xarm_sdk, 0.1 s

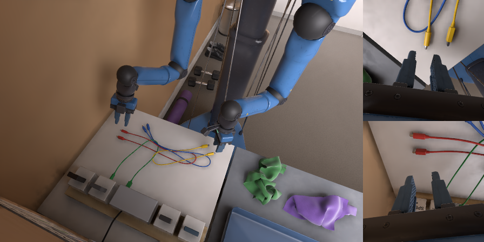R 493 -295 884, 34 -6 -94, -34 92 -18, 30. L 353 106 818, 13 2 -99, -76 -64 -11, 28. Base. Camera 841 174 1656, -51 -27 -82, -50 86 3
right.set_servo_cartesian([493.5, -295.2, 883.5, -169.0, 16.8, -156.8])
right.set_gripper_position(270)
left.set_servo_cartesian([353.1, 105.6, 818.4, -173.6, -4.1, -50.6])
left.set_gripper_position(251)
base.move(0.0, 0.0, 0.0)

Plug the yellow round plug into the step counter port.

right.set_servo_cartesian([493.6, -294.9, 883.7, -169.0, 16.9, -156.8])
left.set_servo_cartesian([356.3, 102.4, 811.2, -175.1, -2.1, -49.6])
left.set_gripper_position(215)
base.move(-0.2, 0.0, 0.0)
